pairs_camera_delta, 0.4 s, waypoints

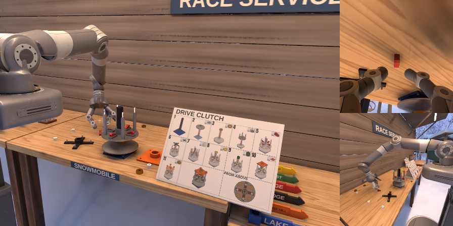R -409 71 1314, 8 99 -15, 97 -4 26, 31, tips 0 -28 176, 30 118 163, 0 26 178, -30 125 157. Base. Camera 496, 5 -96 -27

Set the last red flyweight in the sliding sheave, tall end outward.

position x=+0 y=+20 z=+5 rotation rx=+0.0 ry=+0.5 rz=+0.2 grip=-13 thumb thumb_x=+0 thumb_y=+7 thumb_z=+0 index index_x=+0 index_y=+6 index_z=-6 middle middle_x=+0 middle_y=-7 middle_z=+0 ring ring_x=+0 ring_y=+0 ring_z=+0 | base forward=+0 left=+0 turn_left=+0.0
